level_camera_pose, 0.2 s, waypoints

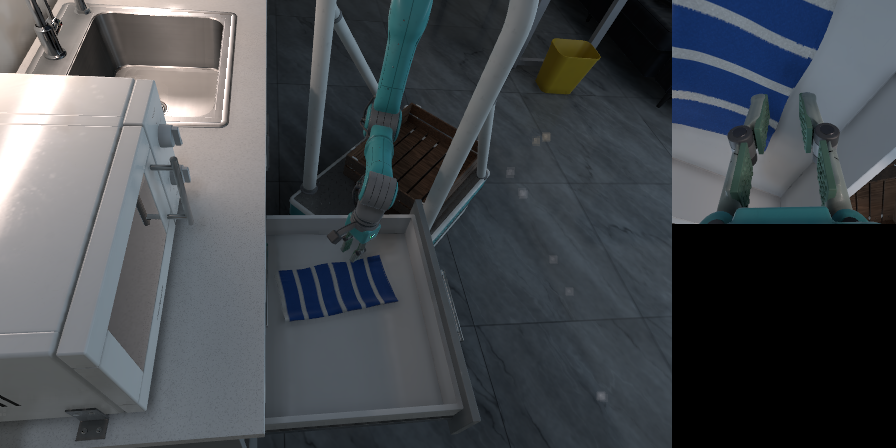R 144 922 595, -12 99 -5, -63 -4 77, 26. Camera 1629, 9 80 59, 99 -11 0
R536730399488599495437496577026

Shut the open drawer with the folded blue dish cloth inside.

R547729400495600493448503585026
